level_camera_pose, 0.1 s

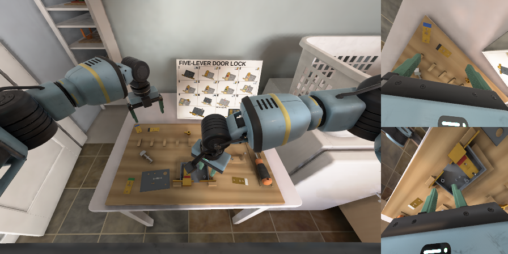R 60 468 214, -1 100 -1, -83 0 56, 36. L -186 418 450, 0 100 1, 87 0 50, 110. Base. Head 0 48. Camera 1277, 0 74 67, 100 0 0
R515617304499600499417500556036 L454604363500600501587500550110 B500500500 E500500

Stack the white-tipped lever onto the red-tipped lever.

R527617302500600499446500584036 L453604363
